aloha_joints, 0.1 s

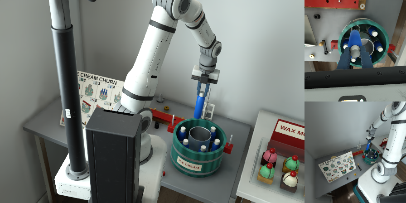R joints 33 18 120 0 42 -27, 424 -237 1068, 0 0 -100, -11 -99 0, 21. Torso joints 599. Base. Camera -750 -182 1852, 80 11 -59, 18 -98 6
[0.577, 0.307, 2.096, 0.004, 0.737, -0.470, 0.19, 0.599, 0.000, 0.000, 0.000]

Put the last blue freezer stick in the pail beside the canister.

[0.579, 0.321, 2.107, 0.000, 0.712, -0.470, 0.15, 0.599, 0.000, 0.000, 0.000]
